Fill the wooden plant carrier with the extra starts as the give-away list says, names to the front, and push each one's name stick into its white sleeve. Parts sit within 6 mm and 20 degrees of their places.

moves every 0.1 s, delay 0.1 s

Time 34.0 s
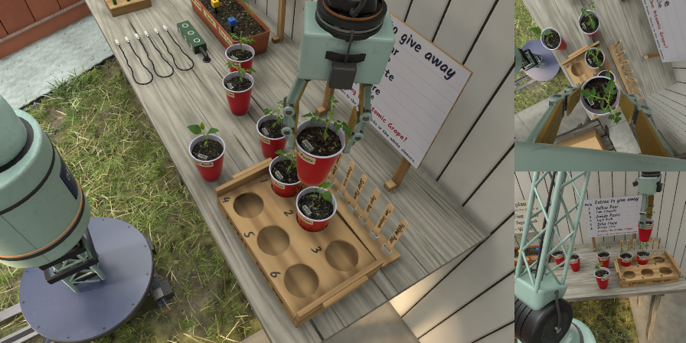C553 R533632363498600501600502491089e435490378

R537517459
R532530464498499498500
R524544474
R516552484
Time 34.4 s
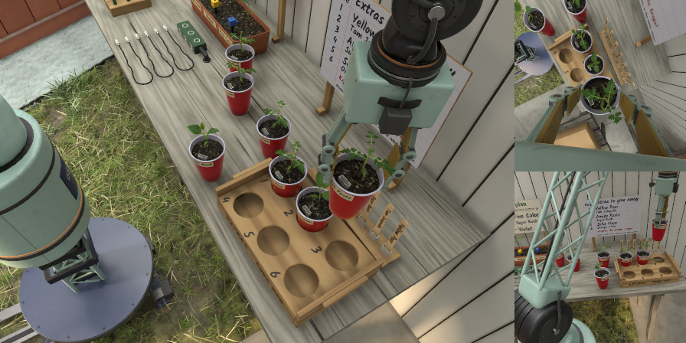C553 R548643346498600501600502493089e449501369

R508557492
R502557497
R499552499
R500544500
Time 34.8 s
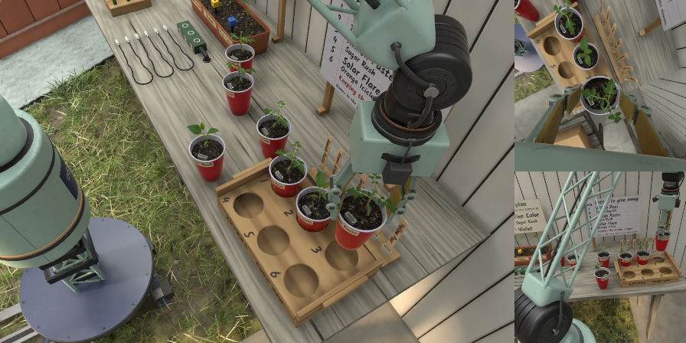C553 R550665344499600500600501493089e458510366

R500529500
R500517500
R499506500
hold
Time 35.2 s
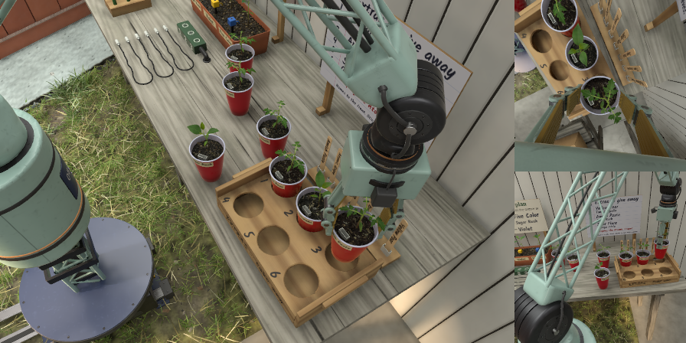C553 R550674344500600500600500493089e461514365

hold
hold
hold
R500507501500499500500
R500516501
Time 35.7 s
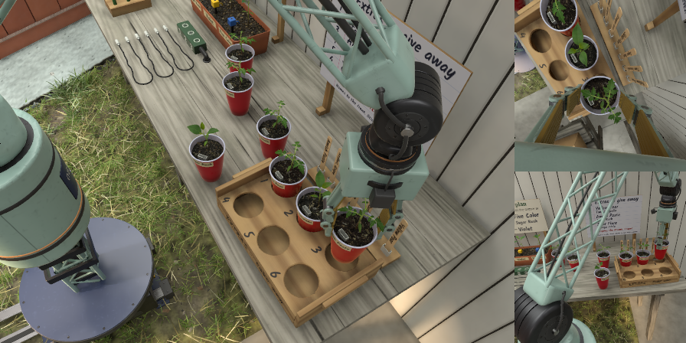C553 R550674344500600500600500493089e462514365

R500529501
R500536500
R500534500
R500524500
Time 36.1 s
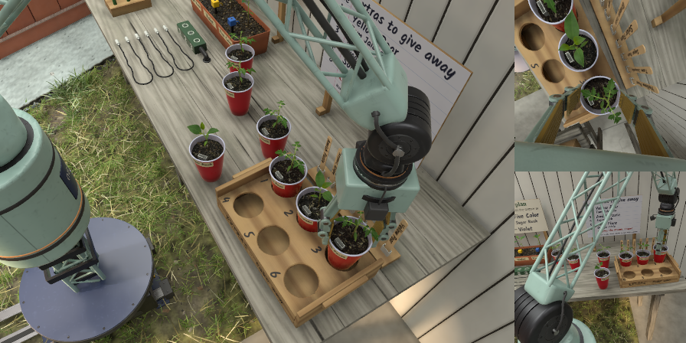C553 R550689344499600500600501494089e468521364

R500512500
R500506500500500499527
hold
hold
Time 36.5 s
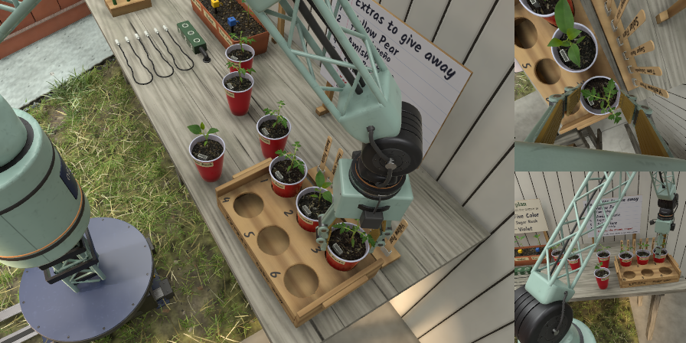C553 R550691344500600500600500494091e469523364

hold
hold
hold
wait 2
R500493500
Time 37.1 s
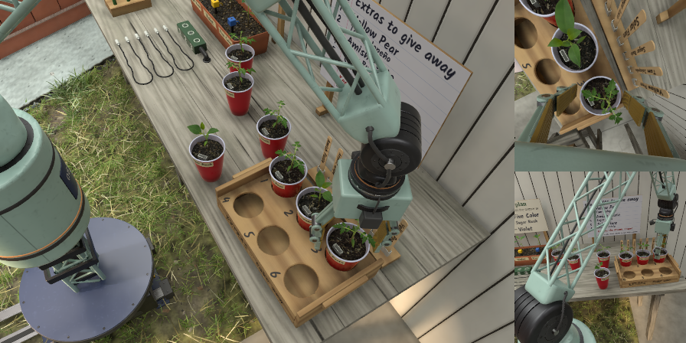C553 R550692344500600500600500494116e469523364

R500484500
R500468500
R501457500500500500530
R500448500
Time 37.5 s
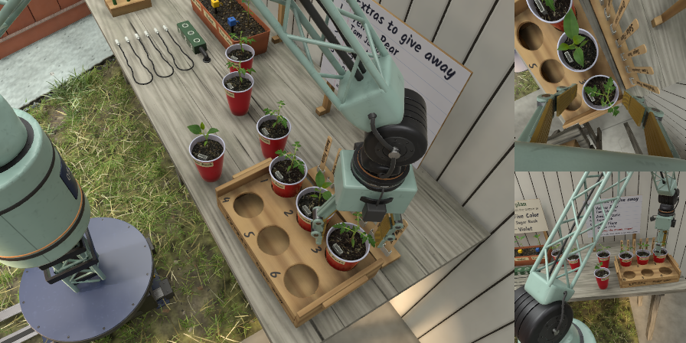C553 R550680344501600500600499494116e464517365

R498446502500500501500
R488451510500502501500
R477460520500504501500
R466475529500506501500
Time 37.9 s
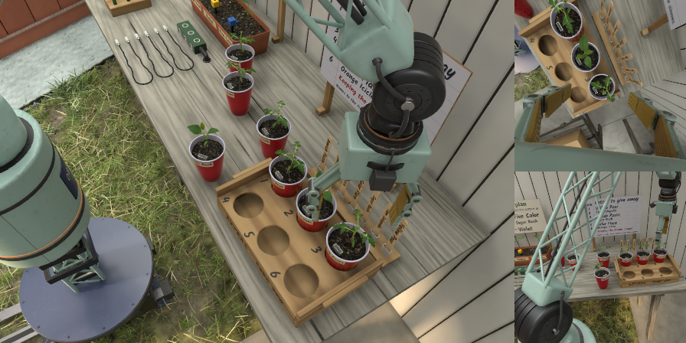C553 R544659349502600499599498490146e452504369

R460488534501509502500
R457498536501510502500
R456501536501511502500
R456502537501511502500
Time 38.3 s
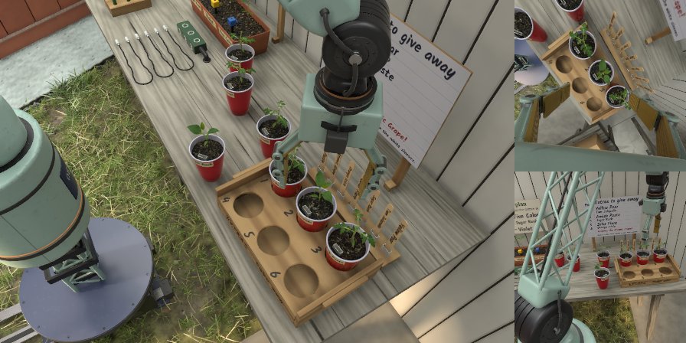C553 R528657362502600499597498478146e441494377

R456503536501511502500
R456503536501511502500
R456502537501511502500
R457502537501511502500
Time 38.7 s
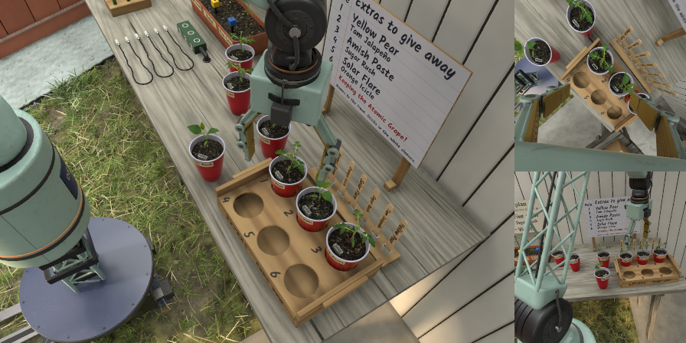C553 R508658379502600499592498460146e430486386

R456502537501511502500
R456503536502511502500
R456502536502511502500
R456502536502511502500
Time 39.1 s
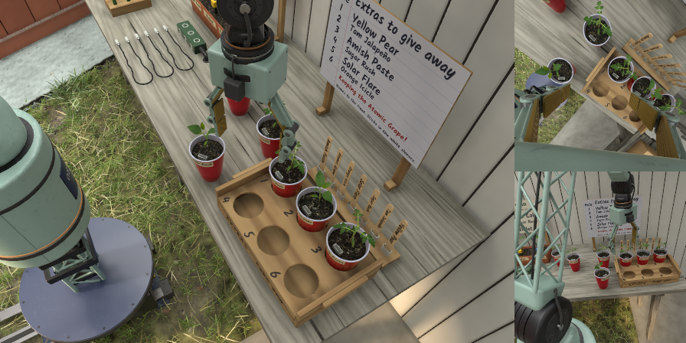C553 R492659392502600499585498448146e420480393

R457503536501511502500
R457505536501510502500
R458507535502510502500
R465512529502508502500
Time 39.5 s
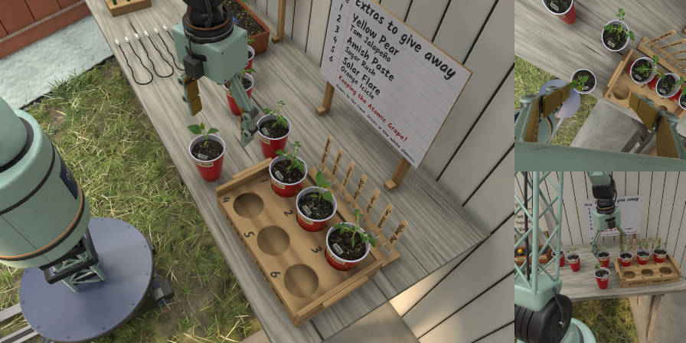C553 R475661407502600498576497435146e411476401

R474517521502505502500
R486517513502502502500
R494512505
R499506501
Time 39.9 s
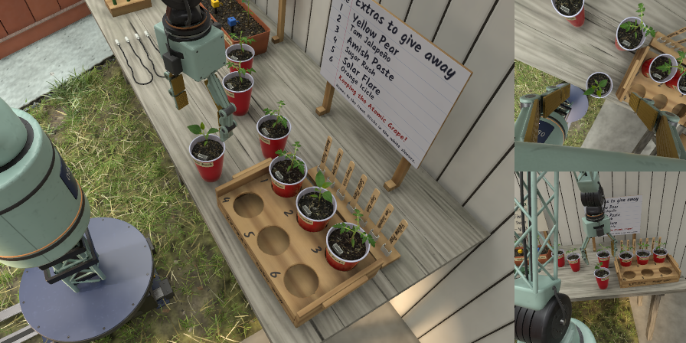C553 R468667413501600499573499432146e413477405

hold
R499500500
hold
hold
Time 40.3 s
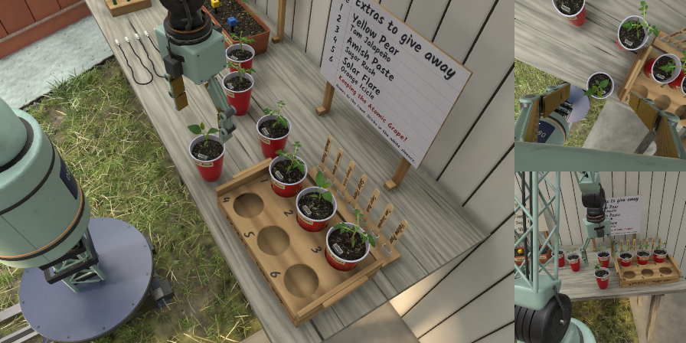C553 R467667413500600500573500432146e414478404

hold
R500508500
R500518500
R501532500
